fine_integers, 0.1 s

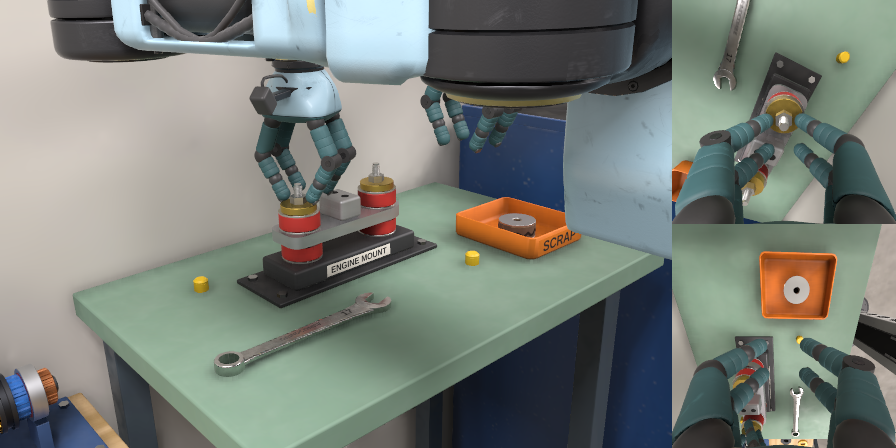R 423 -154 149, 0 0 -100, -100 -1 0, 33, tips 18 -25 130, 19 24 131, -19 25 131, -19 -25 131. L 501 41 111, 0 0 -100, 91 41 0, 21, tips 19 19 131, 19 -19 131, -19 -18 131, -19 19 131. Base. Camera -119 495 346, 73 -59 -35, -64 -77 -4
42334,-15382,14910,22367,-22051,-65,3324,1806,-2499,13050,1857,2445,13062,-1857,2493,13060,-1857,-2465,13068,50103,4069,11097,-17094,-26335,-49,2142,1889,1873,13147,1857,-1889,13063,-1857,-1837,13058,-1857,1922,13142,0,0,0

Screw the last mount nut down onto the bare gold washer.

42330,-15382,14907,22364,-22051,-64,3318,1804,-2505,13046,1857,2456,13056,-1857,2503,13054,-1857,-2463,13041,50896,4750,11138,-8929,-30166,-9,2103,1889,1857,13145,1857,-1819,13067,-1857,-1847,13053,-1857,1935,13149,-6,0,1
